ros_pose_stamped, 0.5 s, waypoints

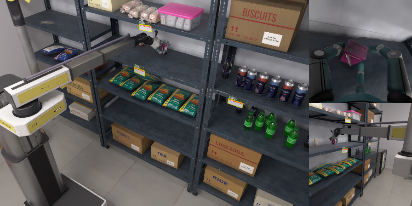R 306 1124 1318, 42 75 -51, 87 -49 0, 63, tips 0 -50 147, 30 17 146, -30 17 146. Camera 1308 -605 2312, -42 66 -62, 84 54 0
pose: {position: {x: 0.3060, y: 1.1244, z: 1.3178}, orientation: {x: -0.750, y: -0.437, z: -0.428, w: 0.252}}
gripper: {position: 0.0630}
thumb: {thumb_x: 0.0000, thumb_y: -0.0497, thumb_z: 0.1466}
index: {index_x: 0.0296, index_y: 0.0174, index_z: 0.1463}
middle: {middle_x: -0.0297, middle_y: 0.0175, middle_z: 0.1463}

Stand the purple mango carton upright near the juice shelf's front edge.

pose: {position: {x: 0.3059, y: 1.1245, z: 1.3178}, orientation: {x: -0.750, y: -0.437, z: -0.428, w: 0.252}}
gripper: {position: 0.0523}
index: {index_x: 0.0222, index_y: 0.0136, index_z: 0.1463}
middle: {middle_x: -0.0222, middle_y: 0.0134, middle_z: 0.1463}
